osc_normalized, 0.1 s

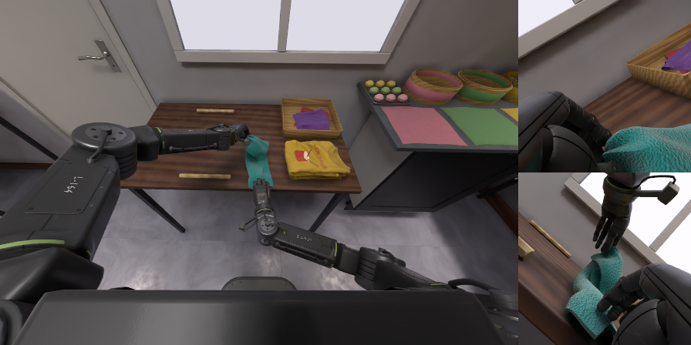R 476 10 780, 63 8 -77, 77 8 64, 44, tips 13 11 105, 18 68 106, 4 67 105, -11 68 102, -23 70 92. L 690 54 861, 28 -29 -92, -94 12 -32, 7, tips 14 -29 104, 18 -50 107, 3 -47 105, -11 -41 103, -23 -42 92. Base. Head 0 54. Camera 127 0 1383, 59 0 -81, 0 -100 0

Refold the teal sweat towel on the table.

[0.015, 0.004, -0.002, 0.002, 0.003, 0.007, -0.08, 0.000, 0.000, 0.000, 0.000, 0.000, 0.000, 0.000, 0.000, 0.000, 0.000, 0.000, 0.000, 0.000, 0.000, 0.000, 0.000, 0.000, 0.000, 0.000, 0.000, 0.000, 1.00, 0.000, 0.000, 0.000, 0.000, 0.000, 0.000, 0.000, 0.000, 0.000, 0.000, 0.000, 0.000, 0.000, 0.000, 0.000, 0.000, 0.000, 0.000, 0.000, 0.000]
